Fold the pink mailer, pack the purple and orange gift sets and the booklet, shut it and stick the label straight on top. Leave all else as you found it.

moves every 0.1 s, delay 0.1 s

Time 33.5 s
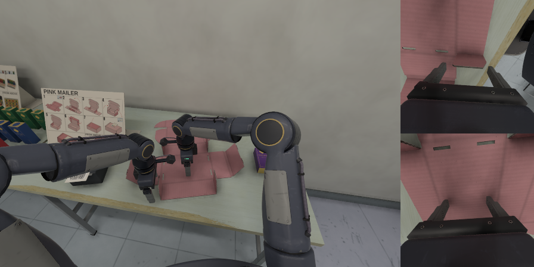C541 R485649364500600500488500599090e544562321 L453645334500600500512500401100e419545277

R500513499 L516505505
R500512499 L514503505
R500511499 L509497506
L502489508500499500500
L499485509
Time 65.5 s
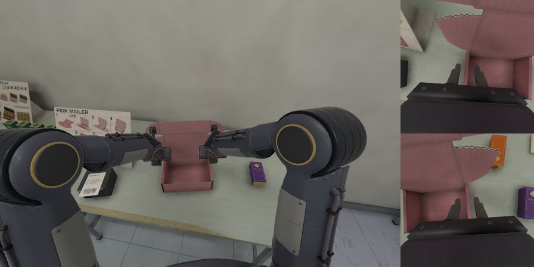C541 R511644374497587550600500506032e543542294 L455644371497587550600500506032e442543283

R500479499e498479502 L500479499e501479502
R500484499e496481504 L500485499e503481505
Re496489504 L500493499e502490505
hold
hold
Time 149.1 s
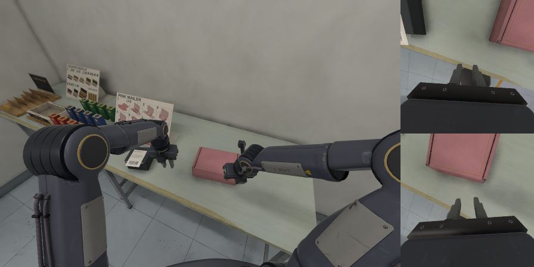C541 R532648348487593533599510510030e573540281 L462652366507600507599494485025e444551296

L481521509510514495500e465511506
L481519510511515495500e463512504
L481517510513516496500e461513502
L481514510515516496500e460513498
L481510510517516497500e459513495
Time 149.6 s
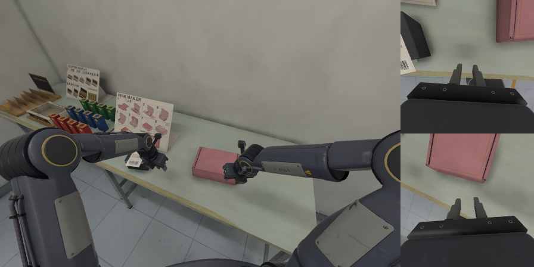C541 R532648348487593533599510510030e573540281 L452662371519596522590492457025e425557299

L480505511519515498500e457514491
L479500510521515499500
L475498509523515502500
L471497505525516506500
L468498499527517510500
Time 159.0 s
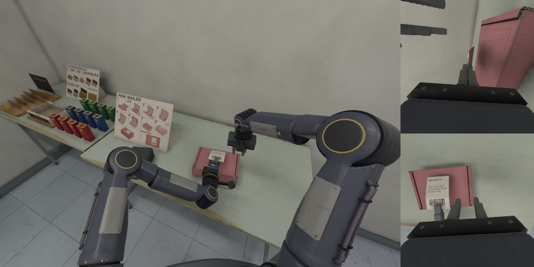C541 R542643379505598520597500475030e568550304 L519654379524520595494598481000e440599326

R472514536e476525535 L500502499
R472514537e474527533 L500502499
R473514536 L499502499
R479516527 L500505501
R488520513 L501511505
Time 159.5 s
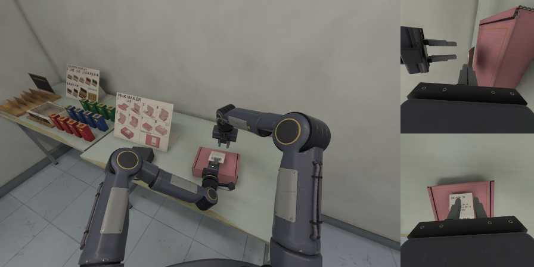C541 R528650399506598520597500474030e556563321 L519655379524519595495598481000e440600326

R498522502 L502514505
R501524499 L501514500e503512502
R500524499 L499513496e500512502
R499522499 L498511495e498511502
R500518499 L498508496
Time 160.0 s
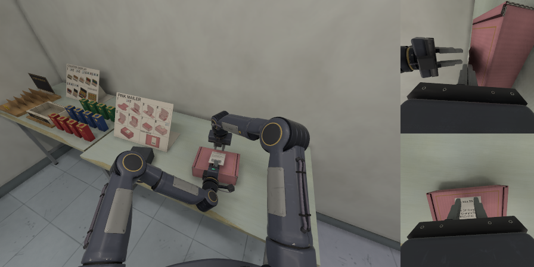C541 R525662402506598520597500474030e553570327 L519662380524519595495598481000e442605327

R500514498
R500509498 L499500499500500500510
hold
hold
hold
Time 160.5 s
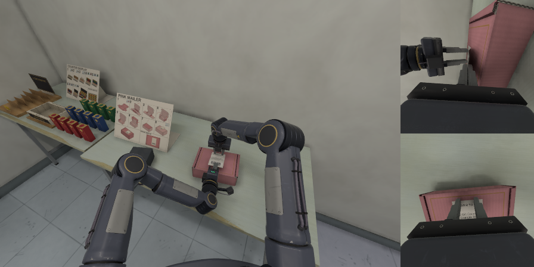C541 R525669402505598520597500474030e553573329 L519665380524519595495598481000e442608327

hold
hold
hold
hold
hold
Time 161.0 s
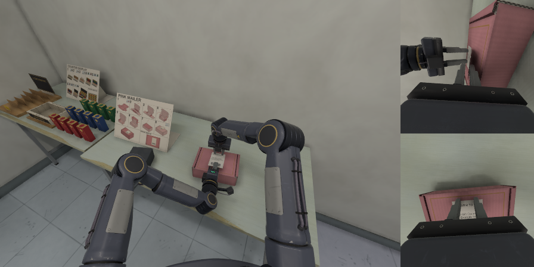C541 R525669402505598520597500474030e553573329 L519665380524519595495598481010e442608327

hold
L498499491
L495499482
L493500476
L493500475
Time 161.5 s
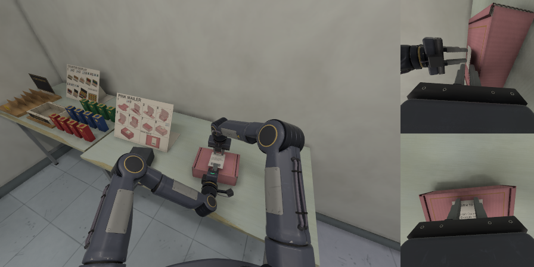C541 R525669402505598520597500474030e553574329 L518665376525519595495598481010e441607327

L493500475498500501500e498501499
L494502476496500501490e497501499
L496511486495500502500e498505500
L499518498494500502500
L501521507492500502500
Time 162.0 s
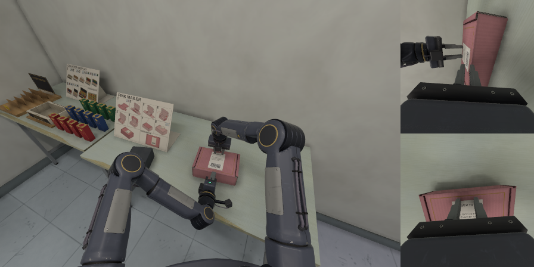C541 R525668402505598520597500474030e553573329 L515666365524524594493597477008e440606327

L503517509492500502500
R500501500 L503510509495500501500
R500501499 L502504507
R498502493 L501501504499500500500
R496502485
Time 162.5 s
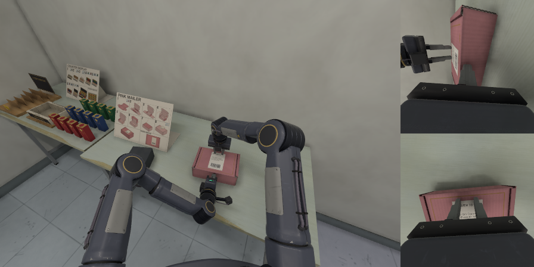C541 R525669402505598520597500474030e553573329 L516674369524534591491594467000e441608327

R494502477e497487492
R493502472e496485491
R492502470
R492502471
R491502469
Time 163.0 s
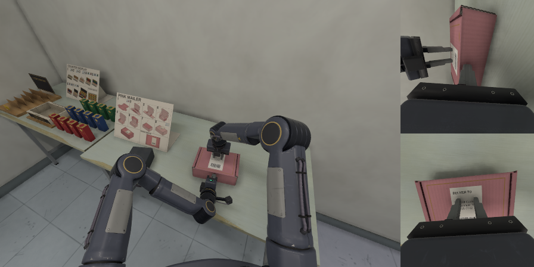C541 R523669393506598521597500474030e552567325 L517674369523535591491594467000e441608327

R491502469
R492502471
R493502476
R495502483 L500498502
R496502488
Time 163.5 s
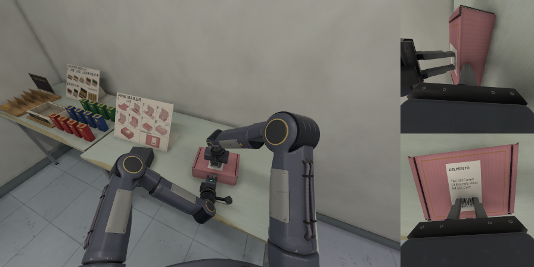C541 R519669381506597522597500474030e551560320 L517674369523535591491594466000e441608327

R498502493
hold
hold
R499490497 L498494494e496499500
R499476497499499500540 L496487487500500500540e494495499
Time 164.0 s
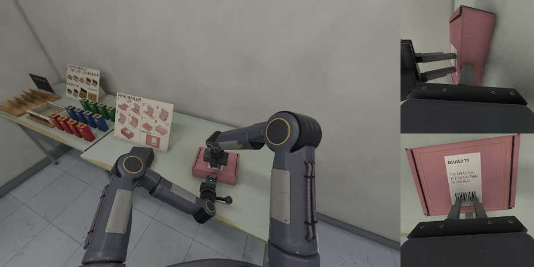C541 R519669378506598521597500474030e551560319 L516674369523535591491594466000e441608327

R499454499500500500540e508483481 L494471476499500501540e491479496
R504443497500500500540e511480474 L489456471497500501540e486465492
R522448488500500500540 L475453480498500501540e470459487
R542462479500500500540 L460459496499500500540e455459480
R552472474500500500536 L454465505500500500540e451461474
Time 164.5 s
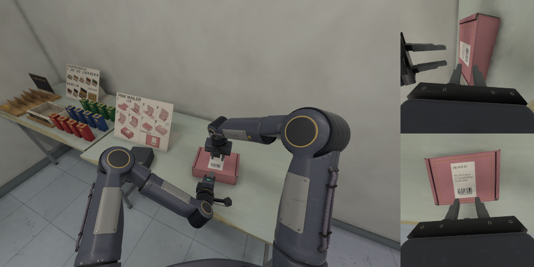C541 R522648376505598520597500475044e557550308 L511659360523538590490593464033e433595324

R549475475 L457468505500500500532e461453468
R531483483 L473479502e480466477
R514493492 L488491501
L496498501
hold
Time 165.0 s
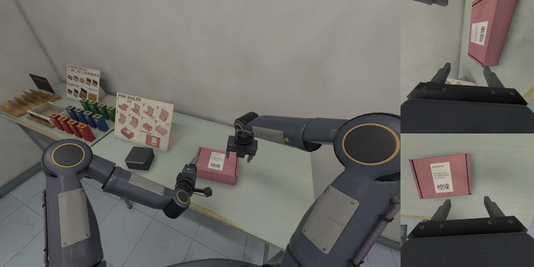C541 R541638367505598521597500475080e569543293 L494646362523538590490593464080e417578313

hold
hold
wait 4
L501500498
hold
R500499499
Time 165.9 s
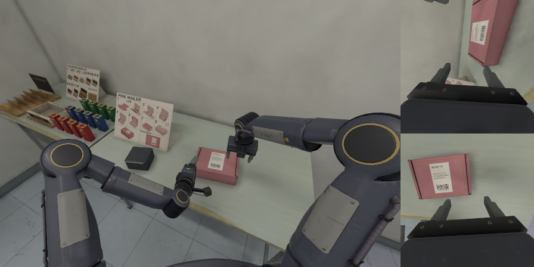C541 R541638366505598520597500475080e569543292 L494646362523538590490593464080e417578313

hold
hold
hold
hold
hold
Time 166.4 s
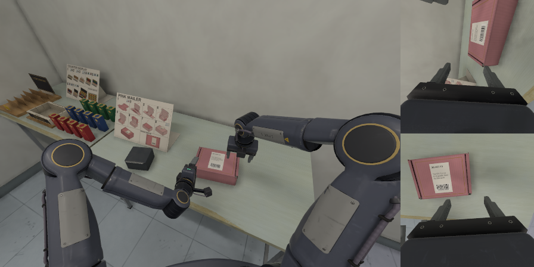C541 R541638366505598520597500475080e569543292 L494646362523538590490593464080e417578313

hold
hold
hold
hold
hold
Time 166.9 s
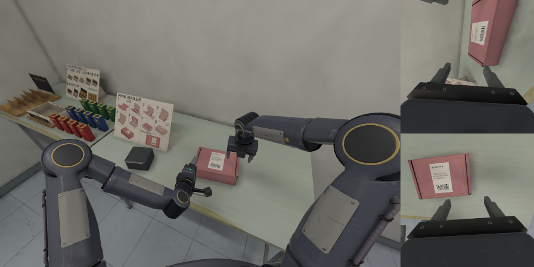C541 R541638366505598520597500475080e569543292 L494646362523538590490593464080e417578313

done
